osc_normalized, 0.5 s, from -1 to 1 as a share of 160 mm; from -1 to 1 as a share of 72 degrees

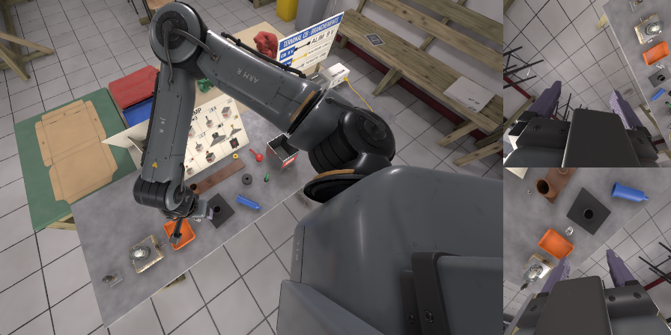R 375 -133 1064, 0 0 -100, -99 -17 0, 71. L 424 358 1284, 0 0 -100, 0 -100 0, 94. Base. Head -79 66. Camera 171 -59 1717, 8 -40 -91, -98 -19 0

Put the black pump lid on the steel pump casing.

[-0.025, -0.177, -0.467, 0.002, 0.006, -0.271, -0.43, 0.000, 0.000, 0.000, 0.000, 0.000, 0.000, -1.00, 0.000, 0.000, 0.000, 0.000, 0.000]
